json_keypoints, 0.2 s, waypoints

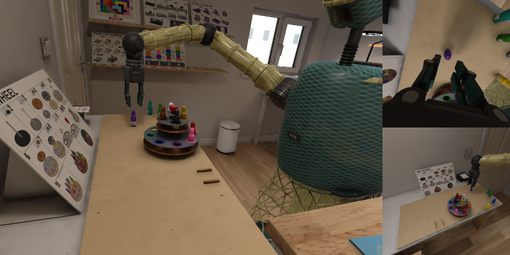R 776 -348 1015, 0 1 -100, -100 -9 0, 35. Camera 883 577 1282, -36 -86 -38, -93 35 9
{"arm": {"points": [776.2, -349.3, 1135.3, 803.0, -345.9, 1015.2, 748.3, -350.9, 1015.4]}}

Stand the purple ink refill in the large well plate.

{"arm": {"points": [775.3, -349.1, 1114.6, 803.0, -346.4, 994.7, 748.3, -351.3, 994.6]}}
